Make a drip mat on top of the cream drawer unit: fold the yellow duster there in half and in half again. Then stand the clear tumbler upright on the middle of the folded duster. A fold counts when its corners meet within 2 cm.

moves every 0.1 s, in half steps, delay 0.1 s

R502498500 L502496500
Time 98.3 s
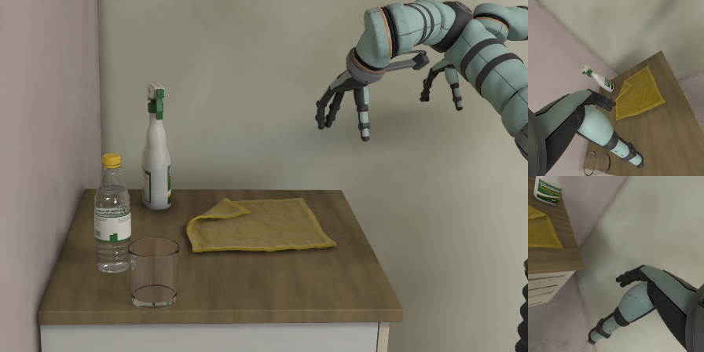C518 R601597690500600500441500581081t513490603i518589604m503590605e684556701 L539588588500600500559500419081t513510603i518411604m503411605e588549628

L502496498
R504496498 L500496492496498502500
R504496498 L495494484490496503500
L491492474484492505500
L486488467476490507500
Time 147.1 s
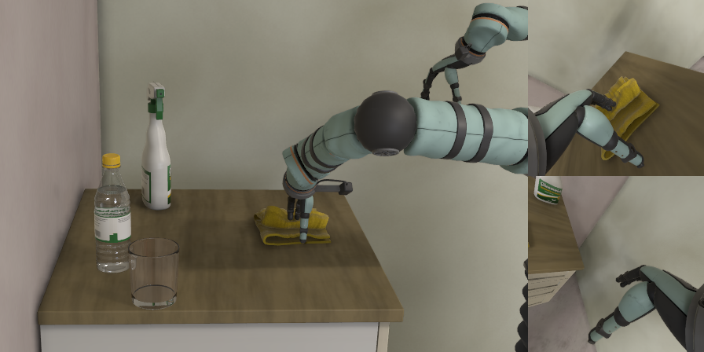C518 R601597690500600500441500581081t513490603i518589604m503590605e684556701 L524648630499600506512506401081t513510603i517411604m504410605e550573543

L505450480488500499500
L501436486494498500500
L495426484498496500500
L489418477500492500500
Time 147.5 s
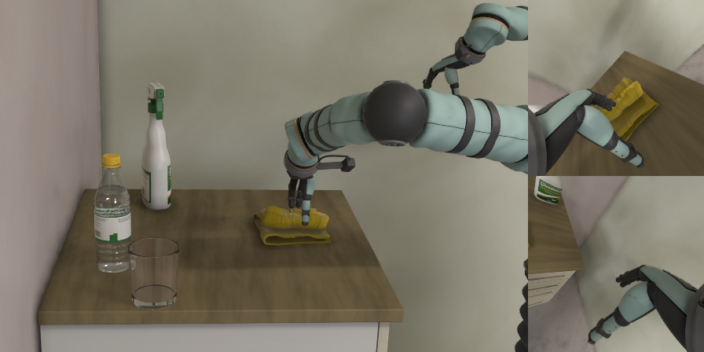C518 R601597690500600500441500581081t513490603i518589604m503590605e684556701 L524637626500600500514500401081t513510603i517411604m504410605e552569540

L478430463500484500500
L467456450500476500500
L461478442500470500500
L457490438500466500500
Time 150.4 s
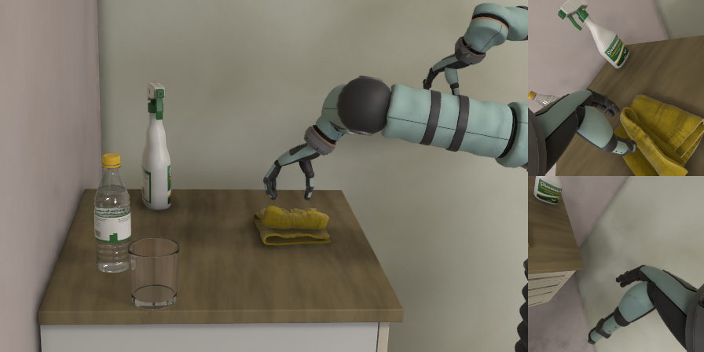C518 R601597690500600500441500581081t513490603i518589604m503590605e684556701 L521639650500600500600500494054t513494605i517428606m504427606e546574576

L518538543500490502500
L511538519
L506534500
L503528488
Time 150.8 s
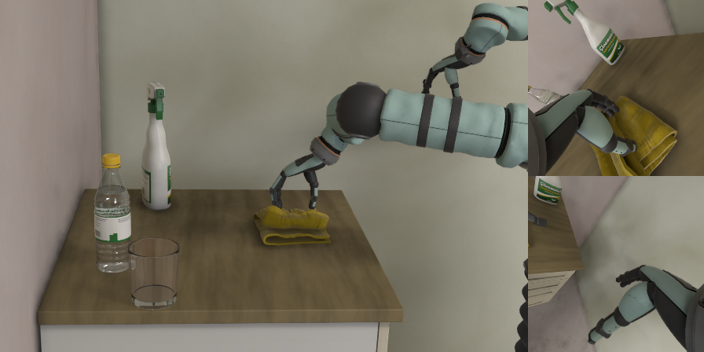C518 R601597690500600500441500581081t513490603i518589604m503590605e684556701 L523647656500600500600500499054t513494605i517428606m504427606e546578583

L505520478
L506506470
L508496464
L508492462
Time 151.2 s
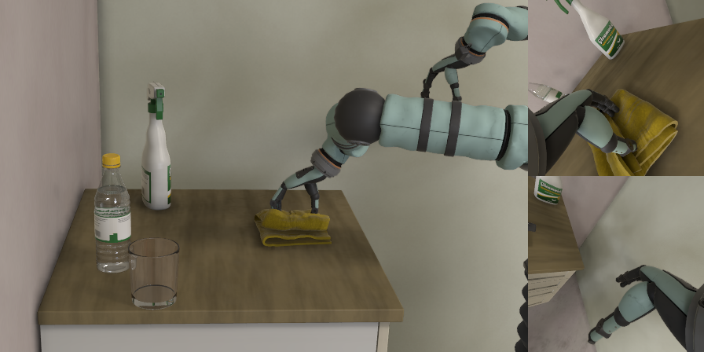C518 R601597690500600500441500581081t513490603i518589604m503590605e684556701 L523650651500600500600500498054t513494605i517428606m504427606e546580580

L508488462
L508486464
L508488464
L508492462
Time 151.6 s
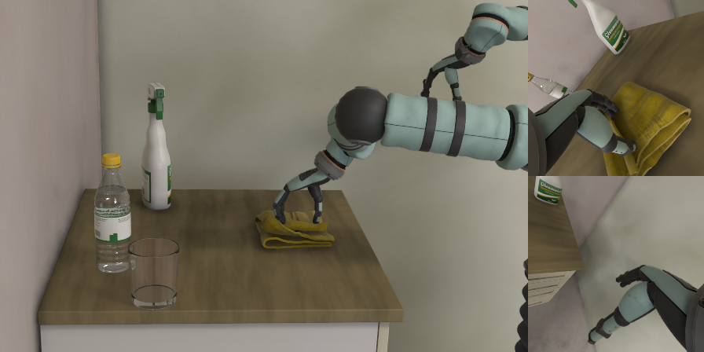C518 R601597690500600500441500581081t513490603i518589604m503590605e684556701 L525649641499600500600501498054t513494605i517428606m504427606e545577570

L508494462
L508496462
L506484462
L502458462
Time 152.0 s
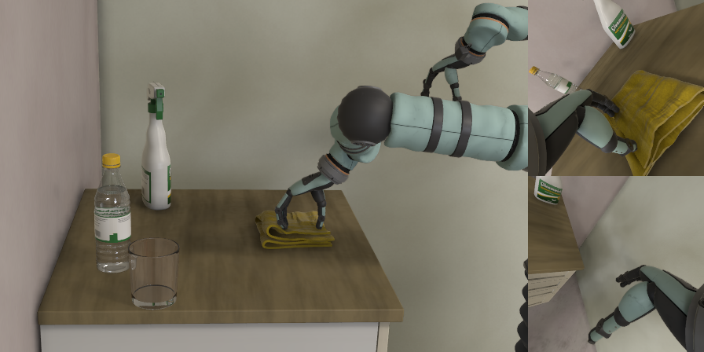C518 R601597690500600500441500581081t513490603i518589604m503590605e684556701 L526648634499600500600501498054t513494605i517428606m504427606e545576565

L492444454500506498500
L477448445500516498500
L466454436500522500500
L458458432500524500500
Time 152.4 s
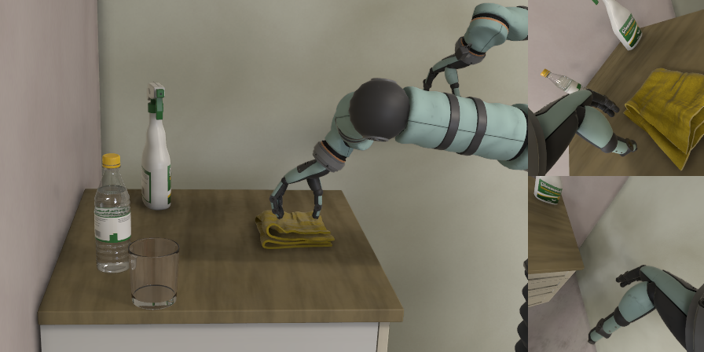C518 R601597690500600500441500581081t513490603i518589604m503590605e684556701 L522638623500600500600500490054t513494605i517428606m504427606e548571551

L458464436500524500500
L465470446500520502500
L478478463498514502500
L491488484
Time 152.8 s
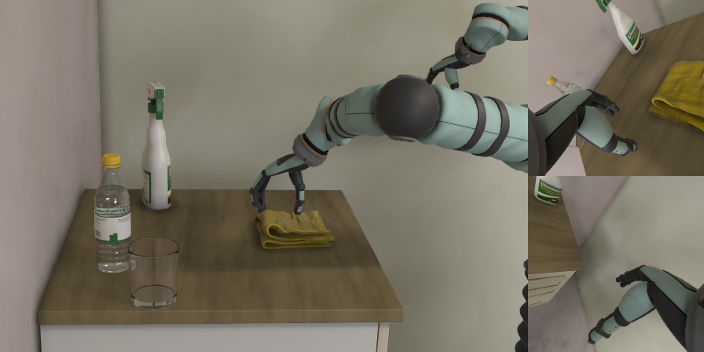C518 R601597690500600500441500581081t513490603i518589604m503590605e684556701 L512631609500600500596500473054t513494605i517428606m504427606e556565534

L500494496500502500500
hold
hold
L513498509500514500500t500496500i500504500m500505500
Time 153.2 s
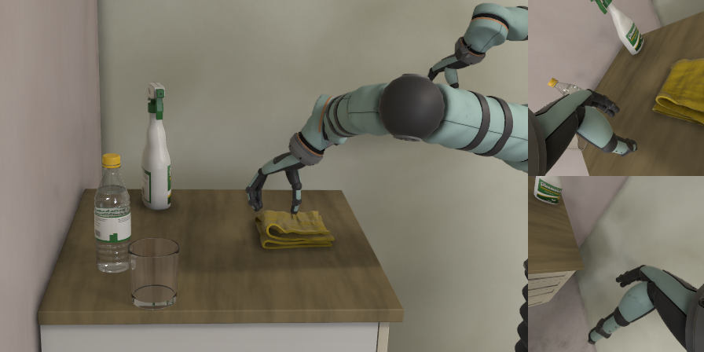C518 R601597690500600500441500581081t513490603i518589604m503590605e684556701 L512631609500600500596500472054t513494605i517428606m504427606e557565533

L519500521500528498500
L521498525500532498500t500496500i500504500m500505500
L521498525500534500500t500496500i500505500m500505500
L521498523500534500500t500496500m500505500
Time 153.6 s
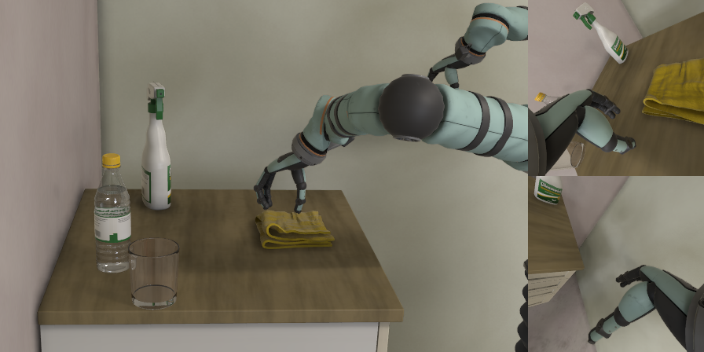C518 R601597690500600500441500581081t513490603i518589604m503590605e684556701 L515631613501600500589499454046t513490605i517432606m504432606e556565533

L519500523500534500500t499496500
L519500523500534500500i500503500
L521498523500534498500t500489499i500509499m500504499
L521498523500534498500t500498500i500502500m500501500
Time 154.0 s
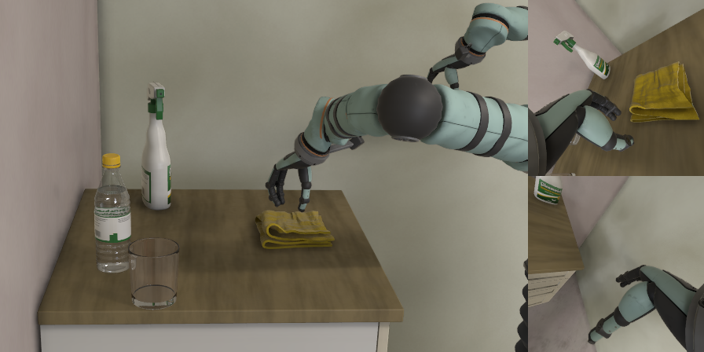C518 R601597690500600500441500581081t513490603i518589604m503590605e684556701 L519632618501600499574499432037t512486605i517437606m504436606e556566534

L521500523500534498500i500498500m500499500
L521500523498532500500
L521500525498532500500t500502500
L523500527500534500500
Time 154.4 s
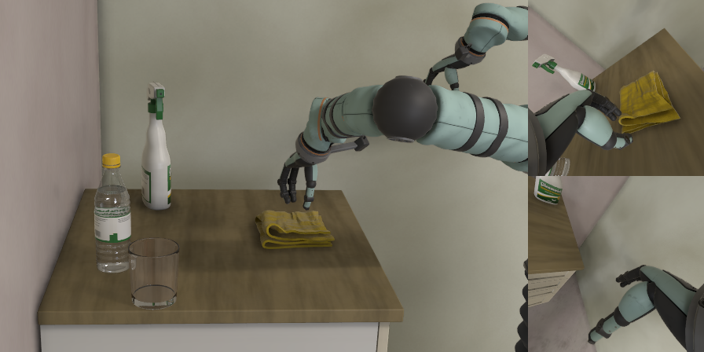C518 R601597690500600500441500581081t513490603i518589604m503590605e684556701 L523632624501600497554497416035t512484605i517437605m504437605e555566536

L523500525500534500500e489502523
L521500523500532500500e489500525
L519500523500534498500
L517502519500534500500
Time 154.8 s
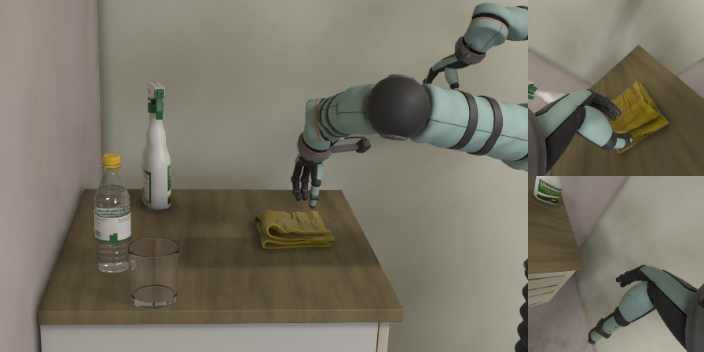C518 R601597690500600500441500581081t513490603i518589604m503590605e684556701 L528633630501600497527497404036t512485605i517437605m504436605e552567541

L519506519498534500500
L521516523498524500500
L523528527500514500500
L517518517
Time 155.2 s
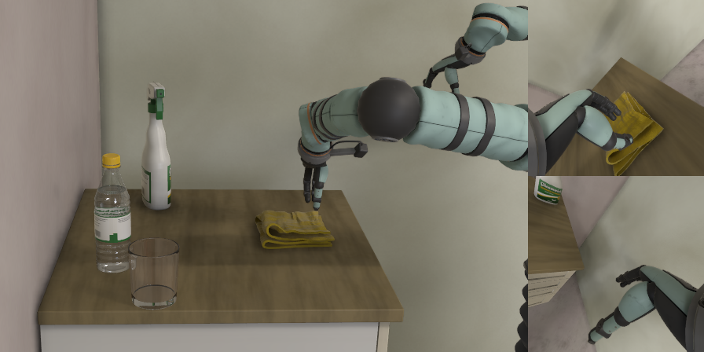C518 R601597690500600500441500581081t513490603i518589604m503590605e684556701 L532637634500600496510496401036t512485605i517437605m504436605e551569545

L508504506
hold
hold
hold
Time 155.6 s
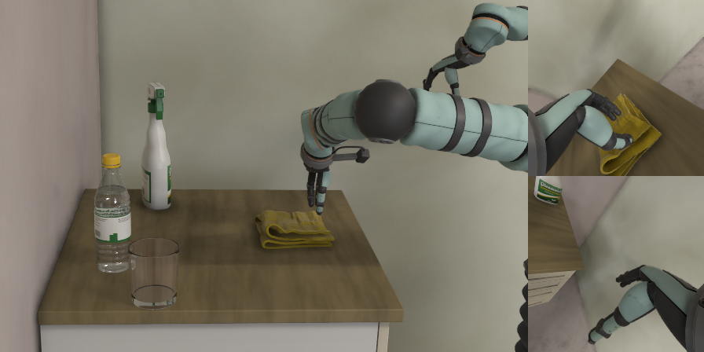C518 R601597690500600500441500581081t513490603i518589604m503590605e684556701 L533639636500600496508496400036t512485605i517437605m504436605e550570547

hold
L502524500
L504550502
L504554500
L502544500
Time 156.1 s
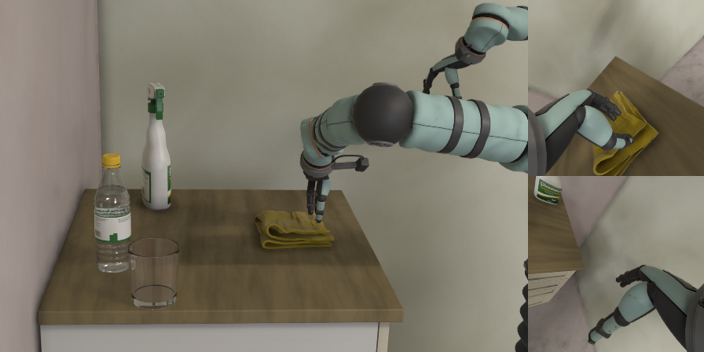C518 R601597690500600500441500581081t513490603i518589604m503590605e684556701 L533645636500600496509496400036t512485605i517437605m504436605e549572548

L502524500
L504506500
hold
hold
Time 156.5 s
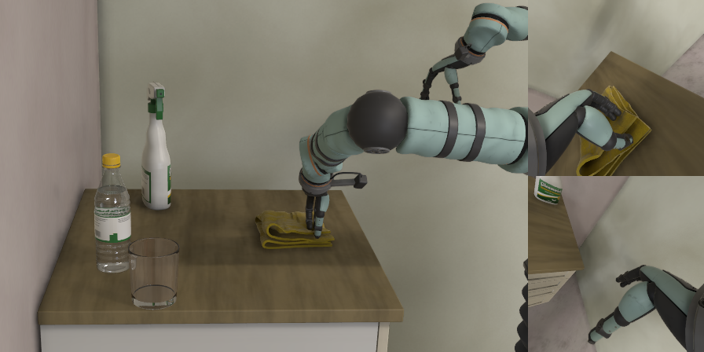C518 R601597690500600500441500581081t513490603i518589604m503590605e684556701 L533651636500600496509496400036t512485604i517437605m504436605e548575550

L502496500t500497500i501503500m500503500
L502496504t500495500i501505500m500505500
Lt500495500i500505500m500505500
L502496504t500495500i500505500m500505500
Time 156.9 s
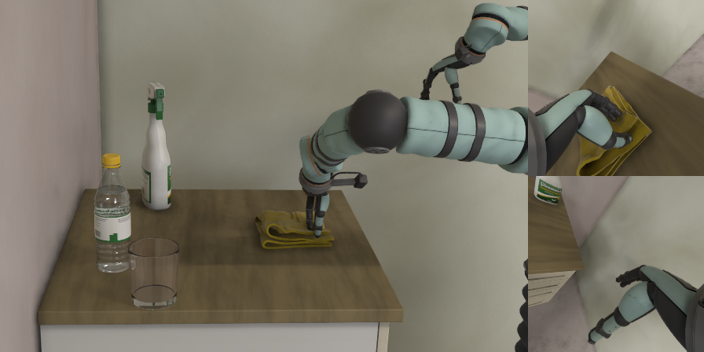C518 R601597690500600500441500581081t513490603i518589604m503590605e684556701 L533651636500600496509496400029t513482605i518440605m504440605e548575550

L502496504t500496500i500506500m500505500
L502498504t500496500i500506500m500505500
L502498504t500496500i500506500m500505500
L502496504t500496500i500506500m500505500
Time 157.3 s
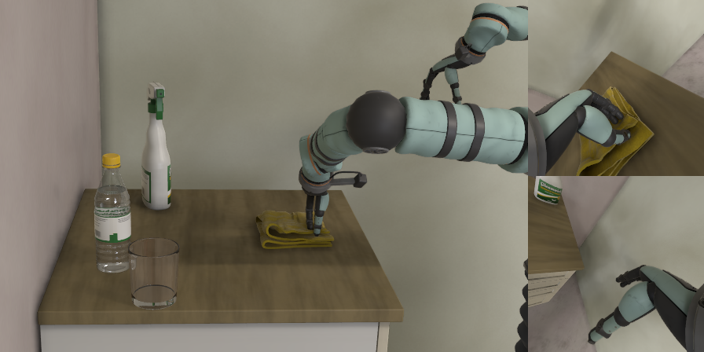C518 R601597690500600500441500581081t513490603i518589604m503590605e684556701 L533651637500600496509496400019t513477605i518446606m504445605e547575551

L504496504t500495500i500506500m500505500
L504496504t500495500i500507500m500506500
L502496504t500495500i500507500m500506500
L502496504t500495500i500507499m500506500
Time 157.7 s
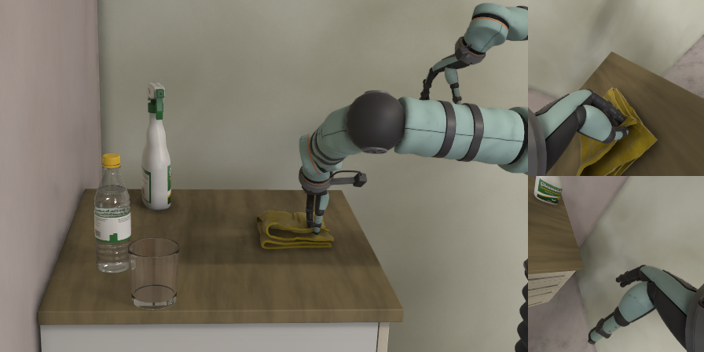C518 R601597690500600500441500581081t513490603i518589604m503590605e684556701 L533651638500600496509496400007t513472605i518453606m504451606e547575552

Lt500494500i500508498m500506500
Lt500492499m500507499
Lt500496499m500508499
Lt501487496i498508497m500505497
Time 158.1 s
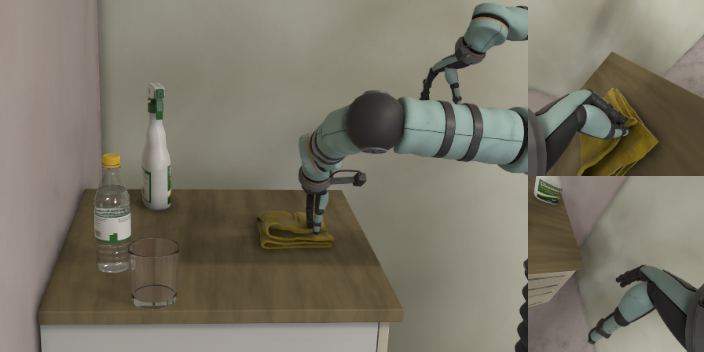C518 R601597690500600500441500581081t513490603i518589604m503590605e684556701 L533651639500600496509496400003t513472606i519457606m504456607e547575552

L504486498t502474490i497516493m500509494
L506474494502500500500t504463482i496522488m501512492
L507470486504500500500t505462481i496524487
L509474477506500502500
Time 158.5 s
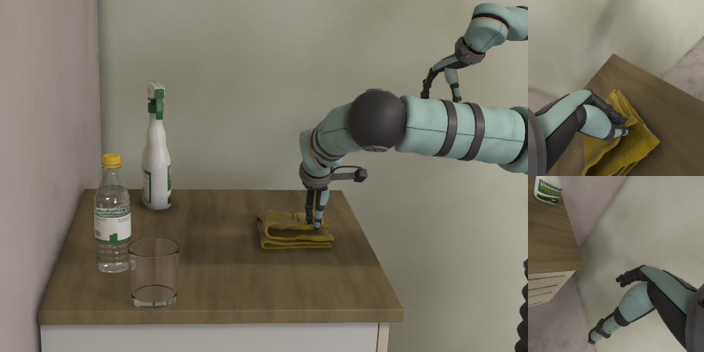C518 R601597690500600500441500581081t513490603i518589604m503590605e684556701 L533647637500600497509497400001t513471606i518458605m502457606e548574549

L509494481
L507512488502500500500
L506512494
hold
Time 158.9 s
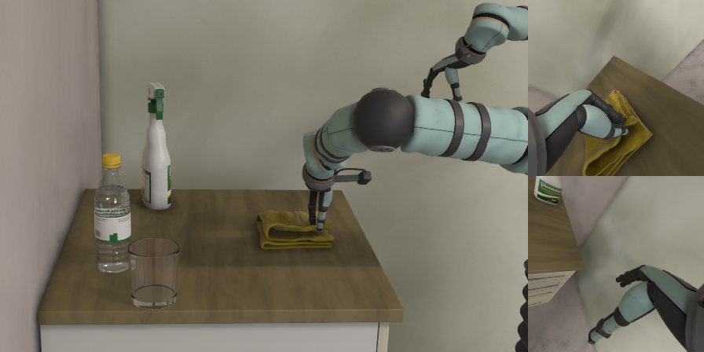C518 R601597690500600500441500581081t513490603i518589604m503590605e684556701 L534648634500600500509500400001t513471606i519458605m502457606e549573547

hold
hold
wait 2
L502494500t504467484i497520490m502509494
L502490500t501487494i499500499m501495498
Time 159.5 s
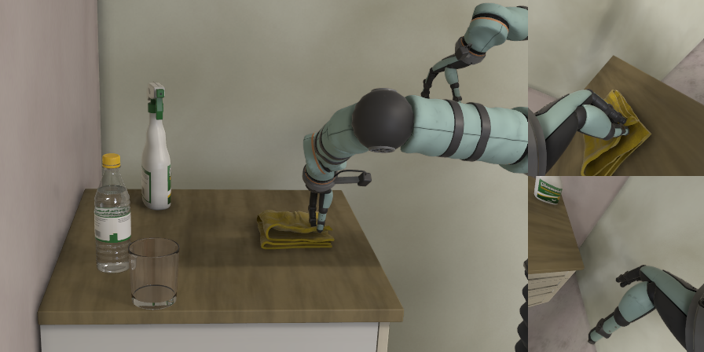C518 R601597690500600500441500581081t513490603i518589604m503590605e684556701 L534648634500600500509500400001t513471606i519458605m503457606e549573546

L502480500t500512499i500481501m500479499
L504468500t500522500i500475500m499476500
L502448496500498500500t500525499i499475498m499480499
L496426494500494500500t500513499i499487498m500490499
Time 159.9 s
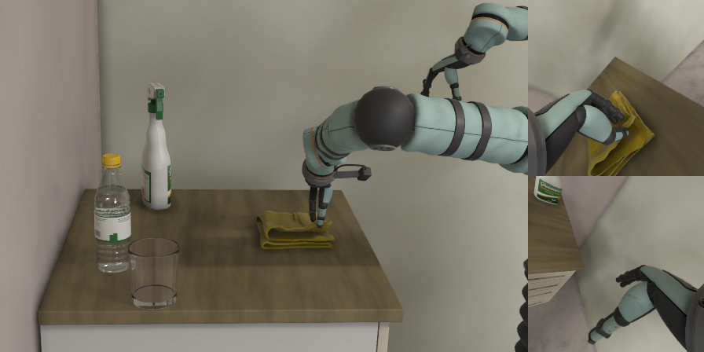C518 R601597690500600500441500581081t513490603i518589604m503590605e684556701 L534645634500600500509500400025t513479605i518443607m504440606e550572545

L491406488500490500500i500496499m500497500
L485402481500488500500
L468422466500482500500
L451446451500474500500
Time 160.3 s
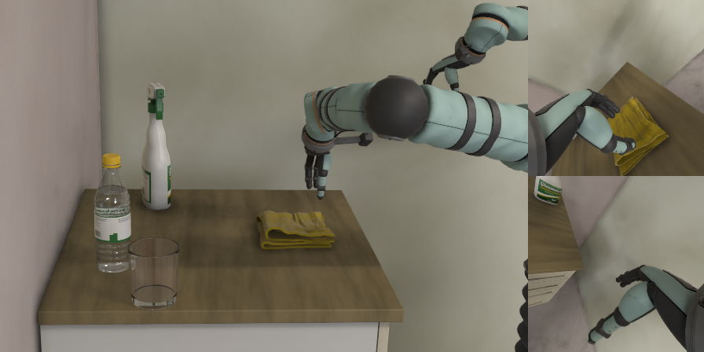C518 R601597690500600500441500581081t513490603i518589604m503590605e684556701 L531627632500600500515500401049t513492604i518430605m504430605e553567540

L436472435500470500500
L428490428500468500500
L426496424500468502500
L426496424500468502500
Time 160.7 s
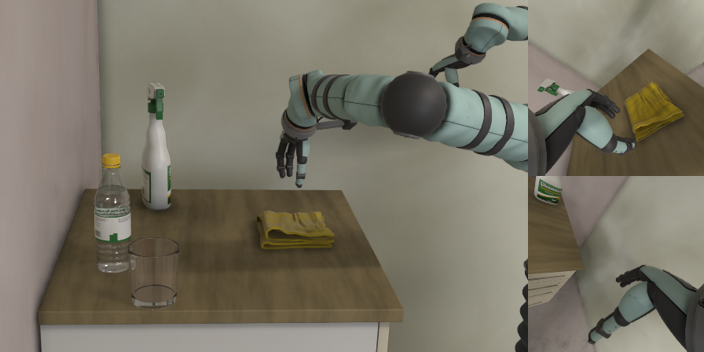C518 R601597690500600500441500581081t513490603i518589604m503590605e684556701 L515620617501600500539500408048t513491604i518431605m504430605e559564531

L426496426498468500500
L426498426498470500500
L426498426500470502500
L426496424500468502500
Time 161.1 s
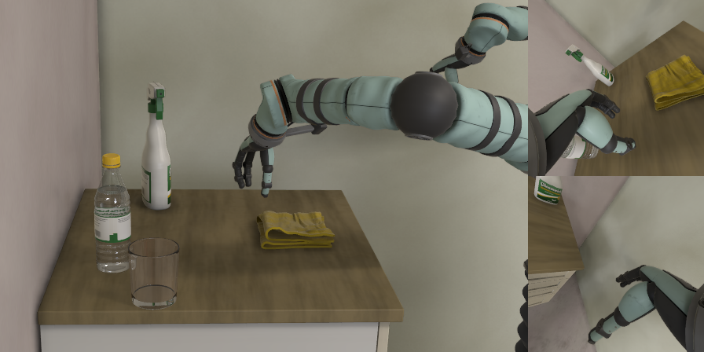C518 R601597690500600500441500581081t513490603i518589604m503590605e684556701 L500620602501600500558500418048t513491604i518431605m504430605e560563529

L426496424498468502500
L426498424498468502500
L426496426500468502500
L428498428498468502500
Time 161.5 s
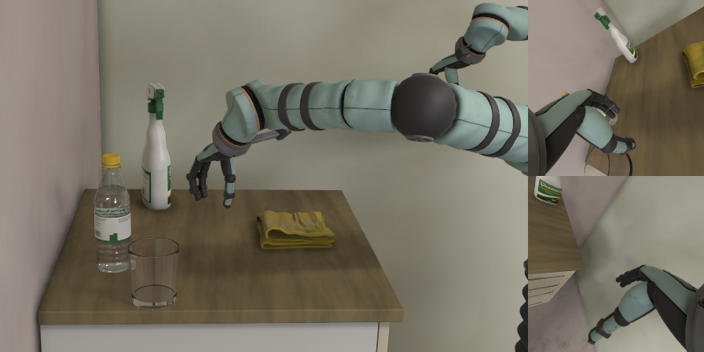C518 R601597690500600500441500581081t513490603i518589604m503590605e684556701 L480620584501600501578500437048t513491604i518431605m504430605e559565530

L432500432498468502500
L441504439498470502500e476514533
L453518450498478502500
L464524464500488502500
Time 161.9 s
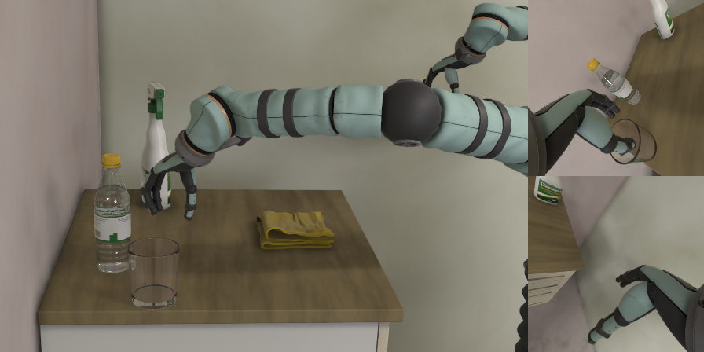C518 R601597690500600500441500581081t513490603i518589604m503590605e684556701 L467621571501600500589499454048t513491604i518431605m504430605e555567535

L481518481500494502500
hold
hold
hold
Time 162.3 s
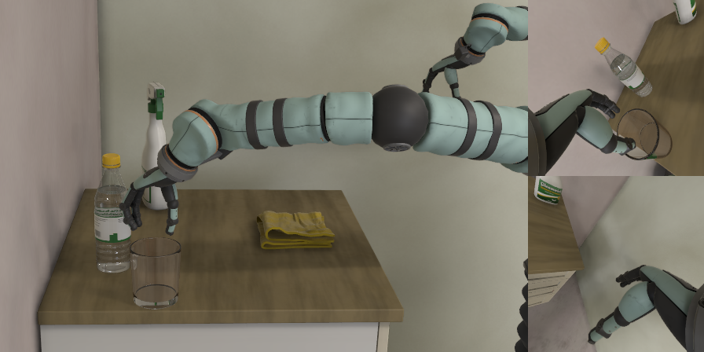C518 R601597690500600500441500581081t513490603i518589604m503590605e684556701 L461625566500600501592500460048t513491604i518431605m504430605e553570538

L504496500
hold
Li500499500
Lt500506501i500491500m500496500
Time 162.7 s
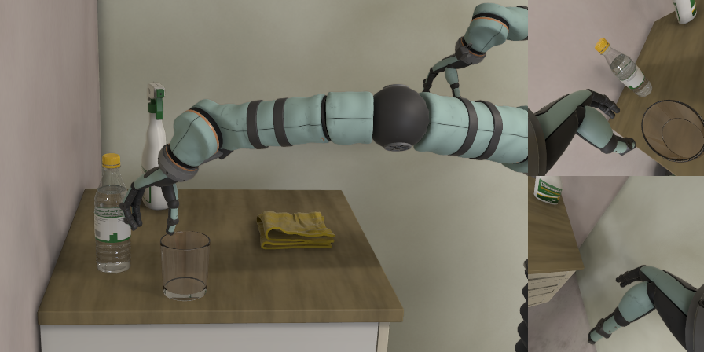C518 R601597690500600500441500581081t513490603i518589604m503590605e684556701 L461625566500600500592500460048t513491604i518431605m504430605e553570538

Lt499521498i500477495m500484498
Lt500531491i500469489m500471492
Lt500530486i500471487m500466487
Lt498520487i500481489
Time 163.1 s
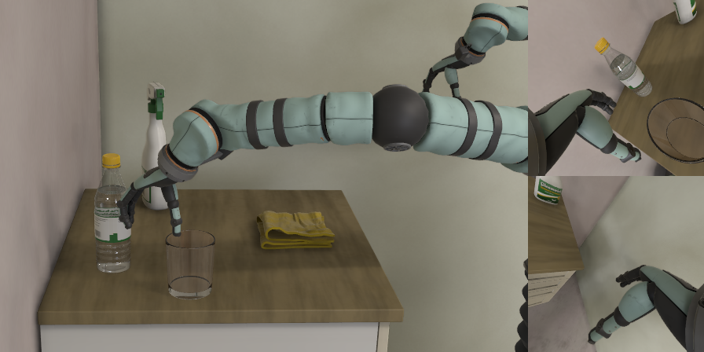C518 R601597690500600500441500581081t513490603i518589604m503590605e684556701 L461625566500600500592500460081t512516600i518404598m503409601e553570538

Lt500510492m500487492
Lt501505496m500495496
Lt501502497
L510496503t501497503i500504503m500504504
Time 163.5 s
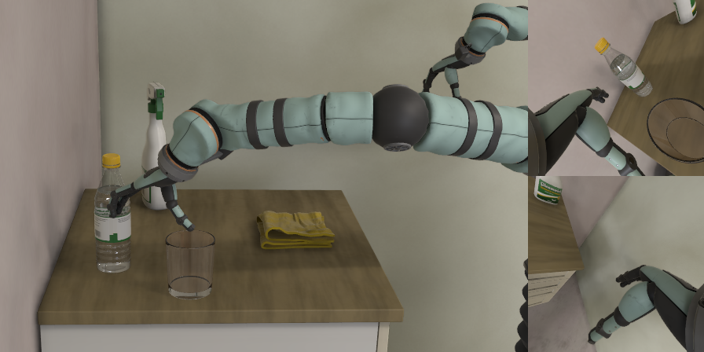C518 R601597690500600500441500581081t513490603i518589604m503590605e684556701 L461625566500600500592500460081t513530590i518390590m503390591e553570538

L529498516t500490508i500510508m500510509
L548502527t500489509i500511509m500512509
L554506533t500491506i500510507m500506504
L548516529t500495503m500505503
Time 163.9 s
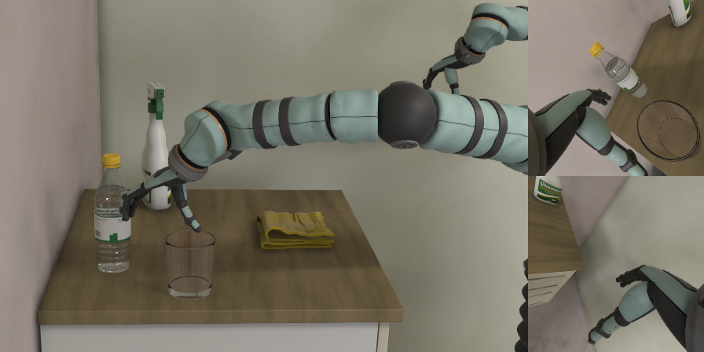C518 R601597690500600500441500581081t513490603i518589604m503590605e684556701 L466626569499600500592501460081t513523596i518398597m503398599e555567534

L527536517i500502501m500501500
L510550505500500498500t500500499i500507503m500505502
L504550500t500505497i500501500m500502501
L502540498t500499500
